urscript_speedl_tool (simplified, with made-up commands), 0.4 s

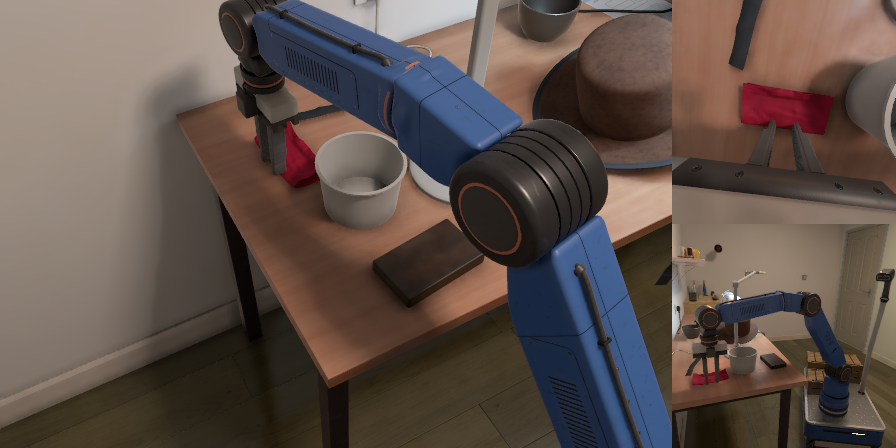R -122 805 854, 0 100 0, 52 0 -85, 30. Camera 1559, -1 75 66, 100 2 0

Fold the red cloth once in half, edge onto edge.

speedl(in_tool([0.001, 0.000, 0.000, -0.01, 0.00, 0.00]), a=5)
rq_move(136)
